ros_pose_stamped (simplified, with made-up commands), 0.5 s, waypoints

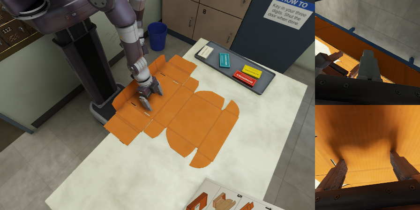R 474 -47 819, 35 3 -94, -9 100 0, 93. L 324 37 868, 42 -38 -82, 0 91 -42, 0. Base. Camera 758 -379 1519, -32 40 -86, 79 61 -1
right_pose: {position: {x: 0.4737, y: -0.0467, z: 0.8188}, orientation: {x: -0.044, y: 0.983, z: 0.008, w: 0.177}}
right_gripper: {position: 0.0935}
left_pose: {position: {x: 0.3245, y: 0.0367, z: 0.8676}, orientation: {x: -0.048, y: 0.954, z: -0.212, w: 0.209}}
left_gripper: {position: 0.0000}
base: {forward: 0.0000, left: 0.0000, turn_left: 0.000}

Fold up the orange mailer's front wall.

right_pose: {position: {x: 0.4727, y: -0.0472, z: 0.8105}, orientation: {x: -0.047, y: 0.984, z: 0.008, w: 0.174}}
right_gripper: {position: 0.0940}
left_pose: {position: {x: 0.3743, y: 0.0348, z: 0.8610}, orientation: {x: -0.047, y: 0.952, z: -0.214, w: 0.214}}
base: {forward: 0.0001, left: -0.0002, turn_left: 0.000}
